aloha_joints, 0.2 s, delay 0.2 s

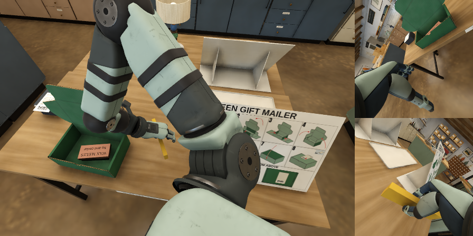R joints 133 16 22 129 60 -36 139, 291 -315 132, 2 -18 -98, -85 -52 8, 19, tips 13 20 104, 18 39 105, 4 64 104, -10 83 103. L joints 140 56 32 139 30 20 -61, 416 182 162, 10 3 -99, -81 59 -7, 81, tips 13 11 103, 18 -89 104, 3 -89 105, -10 -90 102. Torso joints 721. Base. Head -61 53. Camera 89 -64 666, 29 -53 -80, -88 -48 0
[2.439, 0.985, 0.557, 2.427, 0.532, 0.345, -1.059, 1.00, 0.013, 0.011, 0.103, 0.018, -0.089, 0.104, 0.003, -0.089, 0.105, -0.010, -0.090, 0.102, 2.321, 0.271, 0.380, 2.245, 1.053, -0.633, 2.419, 0.24, 0.013, 0.020, 0.104, 0.018, 0.039, 0.105, 0.004, 0.064, 0.104, -0.010, 0.083, 0.103, 0.721, 0.000, 0.000, 0.000, -1.071, 0.928]

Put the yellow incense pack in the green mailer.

[2.439, 0.987, 0.557, 2.426, 0.531, 0.345, -1.060, 1.00, 0.013, 0.011, 0.104, 0.018, -0.089, 0.104, 0.003, -0.090, 0.105, -0.010, -0.090, 0.102, 2.296, 0.011, 0.537, 2.181, 1.078, -0.665, 2.338, 0.05, 0.016, 0.039, 0.099, 0.015, 0.022, 0.095, 0.003, 0.064, 0.104, -0.010, 0.084, 0.103, 0.721, 0.000, 0.000, 0.000, -1.070, 0.928]
